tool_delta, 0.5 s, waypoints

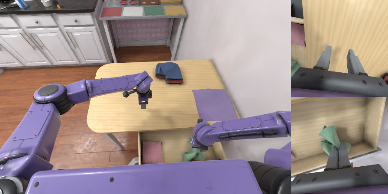R 293 704 121, 21 97 -8, 98 -21 6, 6. L -13 626 346, 0 100 0, -5 0 100, 43. Base. Head -3 58. Camera 1524, 0 85 53, 100 0 0

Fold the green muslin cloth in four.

R504508448506480496499 L500500500
